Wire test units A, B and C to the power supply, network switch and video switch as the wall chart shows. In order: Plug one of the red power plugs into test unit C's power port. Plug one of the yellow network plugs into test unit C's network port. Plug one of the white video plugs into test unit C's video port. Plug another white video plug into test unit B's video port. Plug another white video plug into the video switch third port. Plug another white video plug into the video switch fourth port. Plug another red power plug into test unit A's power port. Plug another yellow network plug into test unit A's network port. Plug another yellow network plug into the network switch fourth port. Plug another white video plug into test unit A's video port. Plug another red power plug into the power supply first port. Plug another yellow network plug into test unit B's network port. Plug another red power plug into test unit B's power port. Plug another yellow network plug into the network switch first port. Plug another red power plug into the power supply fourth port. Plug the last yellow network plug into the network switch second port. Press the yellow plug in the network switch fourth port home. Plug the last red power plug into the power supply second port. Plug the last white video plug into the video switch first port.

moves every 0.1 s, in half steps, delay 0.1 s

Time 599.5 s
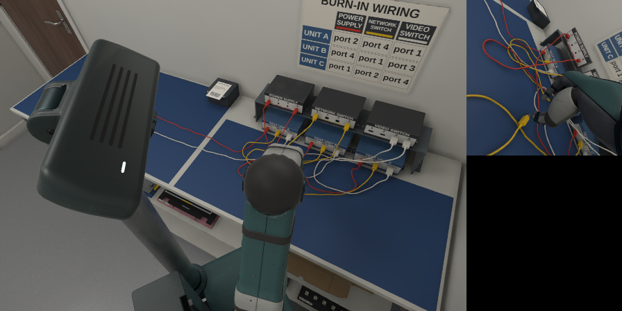C552 R526717396516599503509496599018t515524624i515570626m507544574e503599311

R507490490540562547500
R509490491543558550500
R507492490545556551500
R505494489546552554500
R504496491547548556500
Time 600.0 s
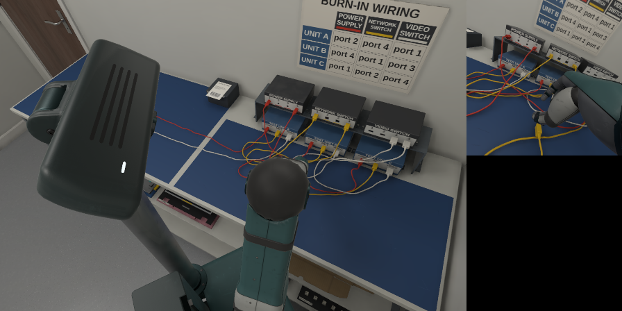C552 R526713395480586547572481567018t515524624i515570626m507544574e505598309

R504498491545542556500
R503498493538532548500
R501500494530522536500
R501500498516512518500
hold
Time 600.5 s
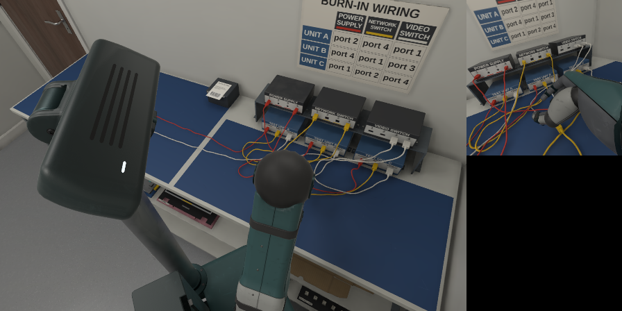C552 R527711394470554578593498537018t515524624i515570626m507544574e507602316

R500500500
R498500499500500500500
hold
B500500495
B500500485
B500500473
